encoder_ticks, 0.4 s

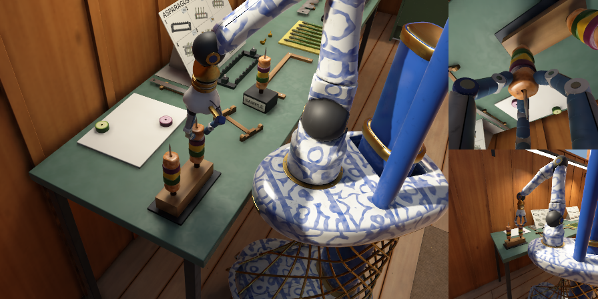R joints -51 -12 -67 135 -24 46 15, 344 -136 987, 9 -13 -99, 96 -25 12, 33, tips 0 -24 146, 21 12 146, -22 12 146. Torso joints 519. Base. Camera 518 673 1676, -22 -70 -68, -96 27 3
1464,1909,1285,3579,1776,2568,2220,33,0,-24,146,21,12,146,-22,12,146,519,0,0,2048

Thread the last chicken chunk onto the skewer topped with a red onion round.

1461,1910,1281,3582,1775,2562,2227,18,0,-15,142,10,5,141,-10,5,141,519,0,0,2048
